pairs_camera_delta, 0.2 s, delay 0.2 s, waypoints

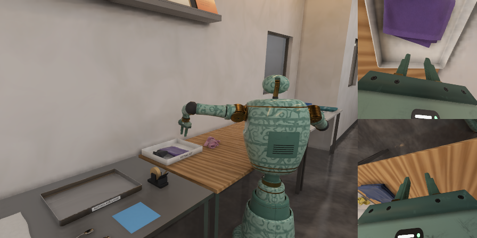R 922 73 1980, 4 88 46, -71 35 -60, 38. L 40 129 1932, -13 93 35, -65 -35 67, 37. Base. Camera 706, -1 -98 -22

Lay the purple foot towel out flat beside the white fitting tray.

R: position x=+0 y=+0 z=+0 rotation rx=+0.0 ry=-0.2 rz=-0.1 | L: position x=-28 y=+49 z=+41 rotation rx=-6.5 ry=+7.7 rz=-3.4 grip=+1 | base forward=+0 left=+0 turn_left=+0.0
